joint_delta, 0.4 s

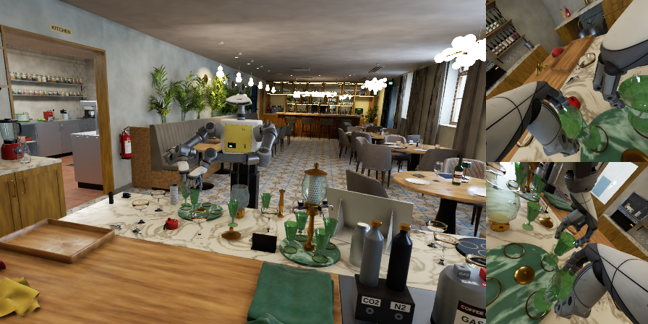R joints 38 44 -38 115 45 -75 28, 650 -175 176, 0 0 -100, 86 51 0, 60, tips 12 11 134, 26 86 135, 7 88 135, -11 47 60. L joints 68 21 -65 80 45 -63 44, 747 -72 178, 0 0 -100, -86 50 0, 59, tips 12 -11 134, 26 -86 135, 7 -87 135, -11 -47 60. Torso joints 783. Base. Camera 2233 650 702, -94 -27 -21, -28 96 3

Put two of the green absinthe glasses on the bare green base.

R491498498499486507502485t499515499i499492499m500492498r500499500 L491496497495489510501485t501484499i499508499m500508498r500501500 B500500500
